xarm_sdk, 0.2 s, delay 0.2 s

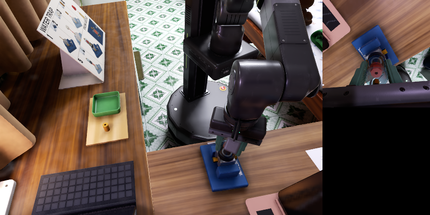R 553 -403 859, 0 0 -100, -73 -68 0, 40. Camera 730 -655 1335, -61 26 -75, 46 89 -6
arm.set_servo_cartesian([553.4, -402.8, 859.2, -180.0, 0.0, -47.0])
arm.set_gripper_position(306)

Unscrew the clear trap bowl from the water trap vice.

arm.set_servo_cartesian([553.2, -401.7, 859.1, -180.0, 0.0, -47.5])
arm.set_gripper_position(399)
